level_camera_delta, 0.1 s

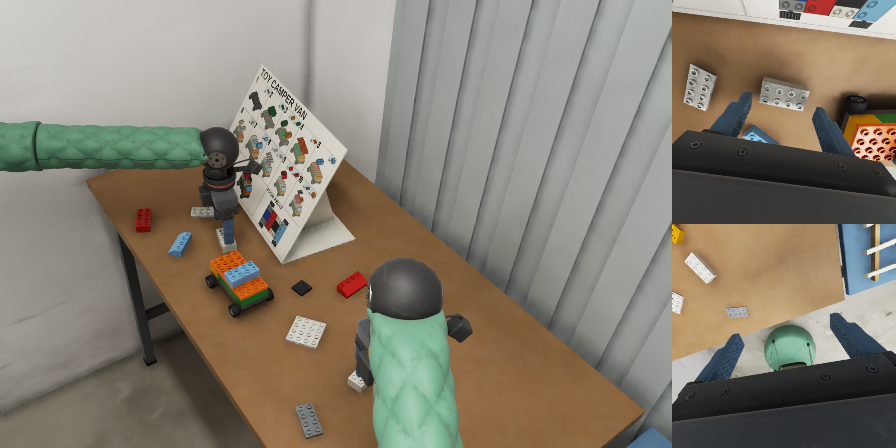R 106 737 499, 0 100 0, 46 0 -89, 110. L -203 942 1081, 0 100 -1, 38 -1 -93, 77. Base. Camera 993, 3 65 76, 100 -5 0

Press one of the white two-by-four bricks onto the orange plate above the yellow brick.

R500500500 L501499500500500500500
